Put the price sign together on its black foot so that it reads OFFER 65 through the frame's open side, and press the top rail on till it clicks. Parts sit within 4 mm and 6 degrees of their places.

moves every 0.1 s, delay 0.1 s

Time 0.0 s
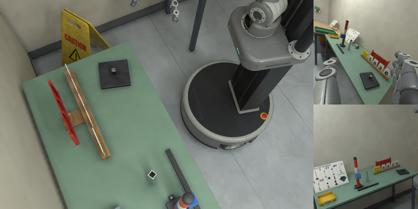C567 R505756468470507405408470526152t500408676i530590678m500590678r470590678e568668503

hold
Ri500503499r500503499
Ri500513494r500513494
Ri500520490r500520490
Ri500528482r500528482
Ri500522485r500522485
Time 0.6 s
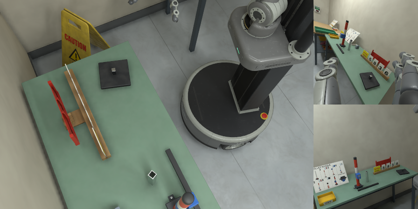C567 R505756468470507405408470526152t500408676i530609669m500590678r470609669e568668503

Ri500515489r500515489
Ri500507494r500507494
hold
Ri500501499r500501499
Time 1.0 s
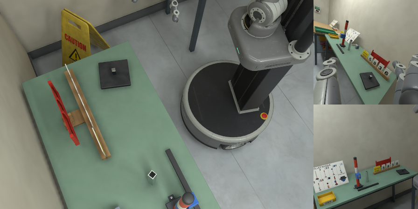C567 R505756468470507405408470526152t500407676i530623659m500590678r470623659e568668503

B504500500
Ri500503497r500503497 B515500500
Ri500504496r500504496 B529500500
B542500501
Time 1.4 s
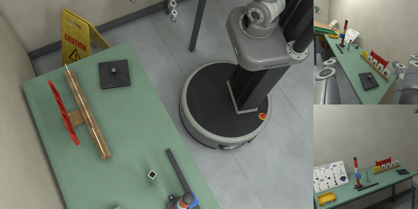C567 R499756467470507405408470526152t500407676i530621660m500590678r470621660e562668501

B551500501
B557500501
B558500501
B554500501
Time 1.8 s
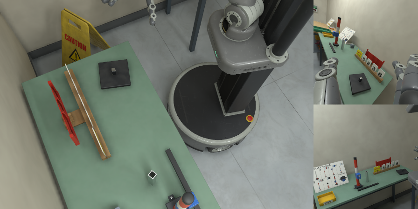C567 R474756461471507405408470526152t500407676i530621660m500590678r470621660e538668496

B547500500
B536500500
B523500500
hold
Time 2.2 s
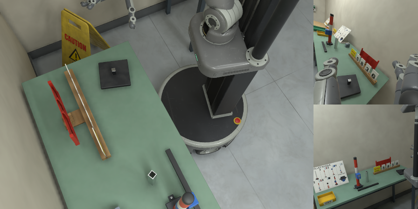C567 R458756458471507405408470526152t500407676i530621660m500590678r470621660e522668493

hold
R502499499t500501500i500503497m500499500r500503497 B500500500
R501500494t500509500m500491500
R502501487t500512500m500488500
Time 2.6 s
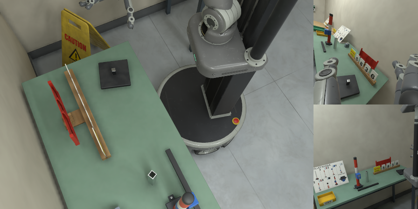C567 R458756457471507405408470526152t500410676i530621661m500587679r470621661e522667493

R508500476501499500500t500511500i500504496m500489500r500504496
R511501466502497501500t500509499m500490499
R512502456503495501500t500507499m500489499
R513502452504493502500t500507499m500489499
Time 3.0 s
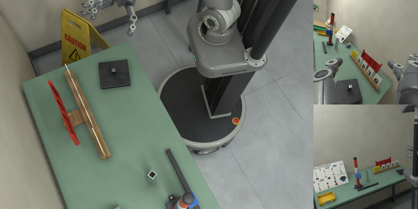C567 R462757442475509404408468521126t500423676i530620661m500572678r470620661e522664486

R514501451506491502500t500506500m500488500
R514501451507490502500t500507500m500487500
R514502451508489503500t500508500m500487500
R514502451509488503500t500509500m500487500
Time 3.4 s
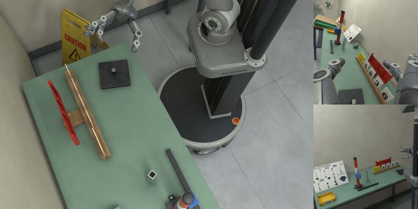C567 R469758420489518402407463504104t500430676i530620661m500557678r470620661e523659475

R513502451509488502500t500509500m500487500
R513502451509489502500t500509500m500488500
R514502451510489502500t500509500m500488500
R514502451510489502500t500510500m500488500
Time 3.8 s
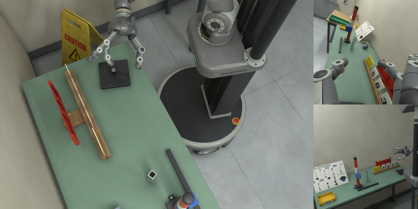C567 R474759401504530405409462484083t500438676i530620661m500544678r470620661e525656466

R514503451510490501500t500510500m500488500
R513503451510490501500t500510500m500495500
R513503451511490502500t500511500m500495500
R514503450511490501500t500512500
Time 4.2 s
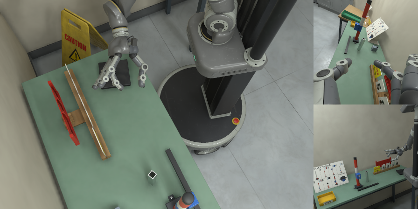C567 R481761379519544412414464463061t500449676i530620661m500533678r470620661e527653455

R514503450511490501500t500512500
R514504450511491501500t500512500
R514505450512491501500t500503499i500504496m500494499r500504496
R514506450512491500500t500513497i500502498m500479494r500502498
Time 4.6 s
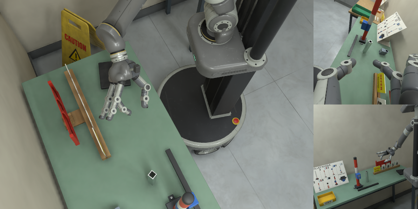C567 R488764354533560427423473443044t500462676i530620661m500530678r470620661e527654442

R513506450512492500500t500503499i500505496m500497499r500505496
R514506451512492500500t500514497i500503497m500487496r500503497
R514507451512492500500t500500501i500505496m500513503r500505496
R514509450511492500500i500505496r500505496
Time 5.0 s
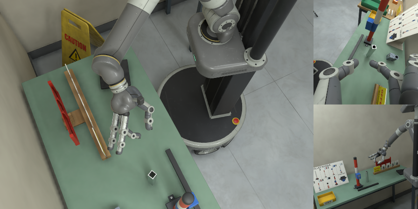C567 R495767332543572445431486429024t500471674i530619662m500519675r470619662e521659428

R514511450510494500500i500505496r500505496
R514513452509495500500t500497501
R513516456506496500500e494523461
R511519462504498500500i500501499r500501499e496522466
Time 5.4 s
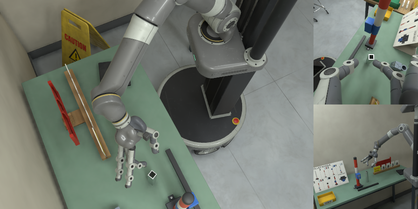C567 R501773311548578460438498422040t500468676i530623658m500531678r470623658e516670409

R507520474i500502498r500502498e496517477
R504520487500500500500
R501515496
R500510499
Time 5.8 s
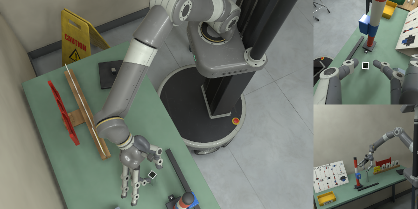C567 R503782303549579462439500421040t500467676i530623659m500531678r470623659e514676402

R500505501
R500502501
hold
hold
R498507502500501500500
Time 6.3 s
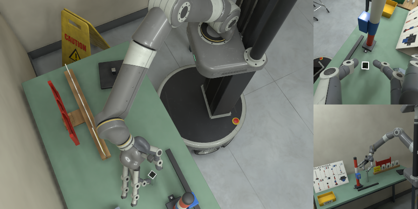C567 R503783303548579462439499421040t500467676i530623659m500531678r470623659e514677402

R497514503
R497519502
R498520501t500504500i500502498m500497500r500502498
R500520501t500512500m500489500
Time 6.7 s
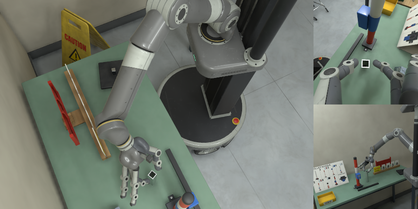C567 R502788304548579461438499422040t500467676i530623659m500531678r470623659e512679401

R500519500
R500514500t500501500m500499500
R500508500t500509497i500501499m500488496r500501499
R500504501t500520492i500498501m500470487r500498501
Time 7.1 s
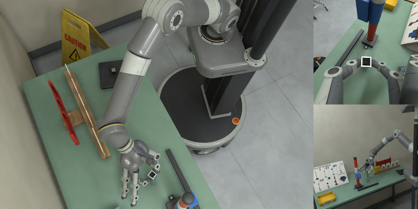C567 R502796304548579461438499422023t500476676i530622660m500523678r470622660e509683399

Rt500532485i500495504m500455475r500495504
R500501500t500531485i500493506m500456475r500493506
R500501500t500531485i500494504r500494504
Rt500530485i500495503r500495503
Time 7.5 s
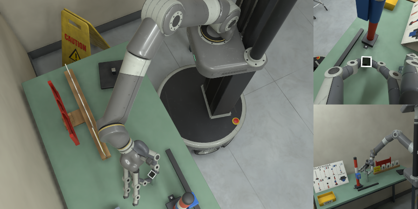C567 R502797304548579461438499422018t500479675i530614666m500520676r470614666e509683399

Ri500496503m500456474r500496503
R500500500i500493504r500493504
R500495500
R499488503500501500500i500497502r500497502
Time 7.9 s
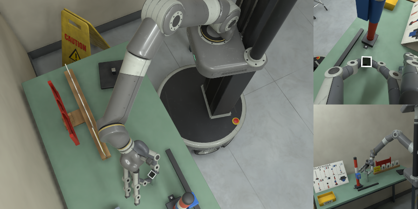C567 R502797304548579461438499422017t500479675i530609670m500520676r470609670e509683399

R495480515i500496502r500496502
R490476528500502500500
R485478539500504500500i500498501r500498501
R483481546500505500500i500497501r500497501
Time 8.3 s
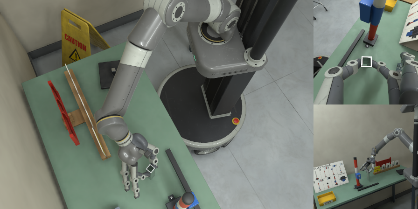C567 R499789312546579460435499424017t500479675i530601674m500520676r470601674e511674408

R482483549500507500500
R482484549500509499500
R482486549500510499500i500496502r500496502
R482488549501510499500
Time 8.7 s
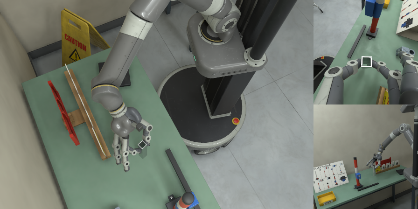C567 R491781334541579453426498432017t500479675i530599675m500520676r470599675e516663424

R482489550501510499500e516484524
R482489550500509500500e516485522
R482490549500509500500
R482491550501510499500
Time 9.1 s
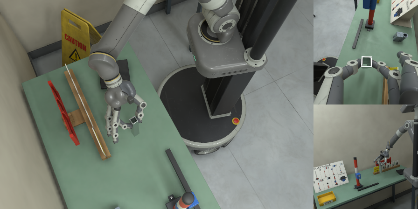C567 R484777353534579448418498443017t500479675i530596676m500520676r470596676e521658432

R482492550501510499500
R482492550500510500500
R482494550500510500500
R482495550501509499500
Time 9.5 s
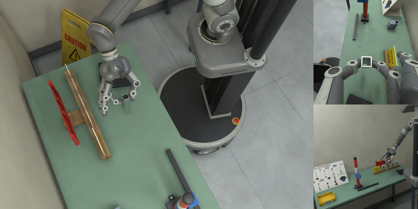C567 R476773375525578443410498457017t500479675i530596676m500520676r470596676e527654441

R481496550501509499500
R481497550500510500500
R482500551500510500500
R482502550501509500500
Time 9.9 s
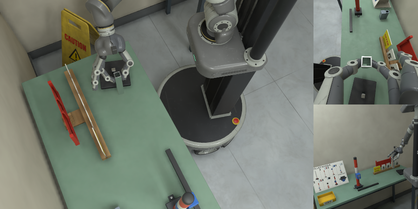C567 R467771398517578440404498472017t500479675i530596676m500520676r470596676e530652448

R482506547501507500500
R484510543500505500500
R488515533
R492518520501501500500
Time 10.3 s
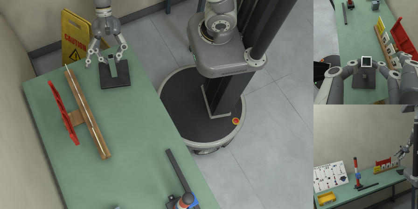C567 R459774419510578439402499483017t500479675i530596676m500520676r470596676e526654454

R497516509
R499511503
R500506501500500500500
R500502500
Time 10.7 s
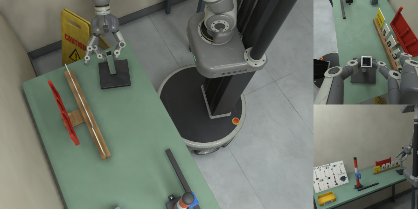C567 R457781424509579439401499483017t500479675i530596676m500520676r470596676e520657456

hold
hold
hold
hold
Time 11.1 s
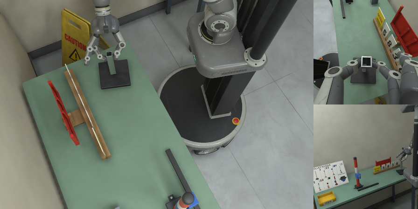C567 R457781424509579439401499483017t500479675i530596676m500520676r470596676e520657456

R500500502500501500500
R501500505500502500500
R501500506500502501500
R500501505
R500502505
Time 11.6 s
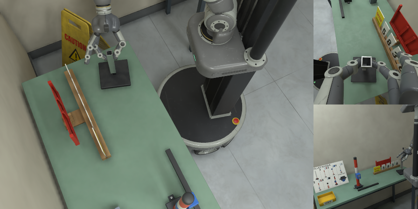C567 R457782426507579439401498486017t500479675i530596676m500520676r470596676e521657457

R500503505
R500503504
R500504504
R500504503
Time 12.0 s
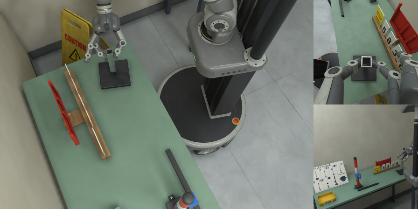C567 R457783428507579439401498486017t500479675i530596676m500520676r470596676e519658458

R500504502
R500504501
R500504500
R500504500
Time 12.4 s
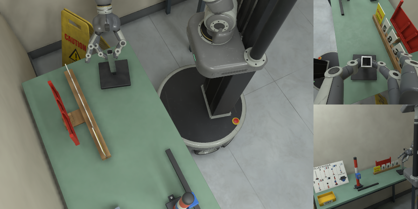C567 R457785429507579439401498486017t500479675i530596676m500520676r470596676e518658458

R500505500
R500504500
R500502500
hold
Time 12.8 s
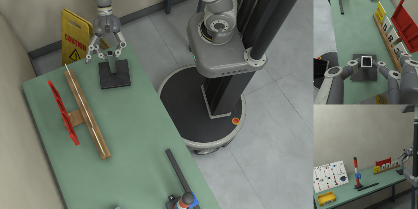C567 R457787429507579439401498486017t500479674i530596676m500520676r470596676e517659459

hold
R500505500
R500511500t500523490i500499500m500465483r500499500
R500514500t500508497m500487496
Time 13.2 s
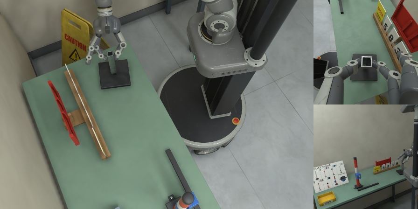C567 R457789429507579439401498486017t500479674i530596676m500520676r470596676e516659459

R500514501t500499500i500501500m500501500r500501500
R501510500t500498500i500501500m500502500r500501500
R500504500t500497500m500502500
R500502500t500496500m500503500
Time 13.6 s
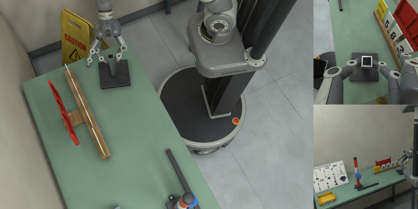C567 R457794429507579439401498486022t500477675i530596676m500523677r470596676e513662460

Rt500490500i500514492m500508500r500514492
Rt500491501i500521487m500507501r500521487
Ri500520487r500520487
R500499500i500515489m500503501r500515489
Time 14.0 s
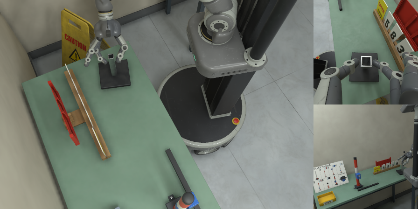C567 R457794429507579439401498486038t500468675i530613666m500530678r470613666e512662460

R500494500i500510492r500510492
R500487500i500507494r500507494
R500476500i500505496r500505496
R498468497t500504500m500496500
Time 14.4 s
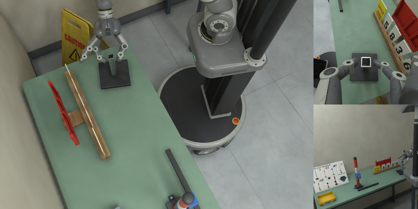C567 R457790429507579439401498486041t500467676i530623658m500531678r470623658e514661459

R491471487t500505500m500495500
R482478475500498499500m500495500
R473486466500496499500t500505500m500496500
R469490461500495500500t500508498i500498502m500488496r500498502
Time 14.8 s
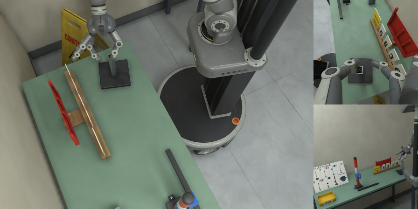C567 R452778421509579439401498484032t500471676i530625657m500526678r470625657e519657456

R468493459499494501500t500502500i500499500m500498500r500499500
R468495458499493502500t500508498i500498501m500488497r500498501
R468497458499493502500t500498501i500501499m500504502r500501499
R468498458499494501500t500498501i500505496r500505496
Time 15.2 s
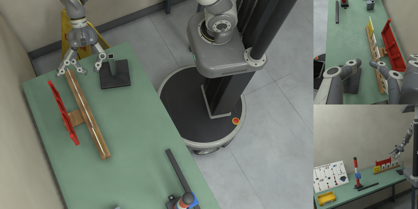C567 R437775403514579440404498474018t500477675i530620661m500518676r470620661e510663450

R468500459500494501500i500505496r500505496
R468502459499494502500i500503497r500503497
R468505458499494502500e473531478
R469509459499495501500i500501499r500501499
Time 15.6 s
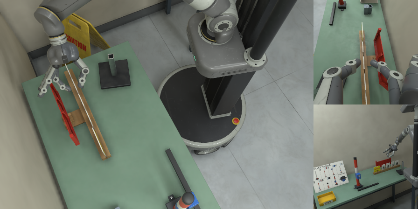C567 R423776385520579442407497464026t500474676i530623658m500523678r470623658e498674443

R471515462499496501500i500503497r500503497
R475520468499496502500
R484523480
R492523490
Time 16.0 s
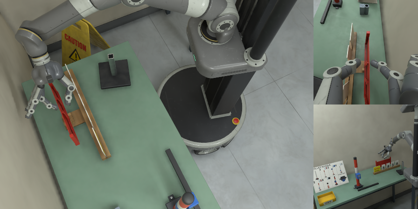C567 R412783369524579443410496457026t500474676i530623659m500523678r470622659e486692433

R497517497
R499511500
R500506501
R500502501500500500500
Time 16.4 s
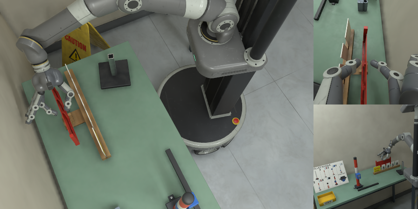C567 R410790367523579443410495458026t500474676i530622659m500523678r470622659e483698432

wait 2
R500500500
hold
R499501500
R499506501
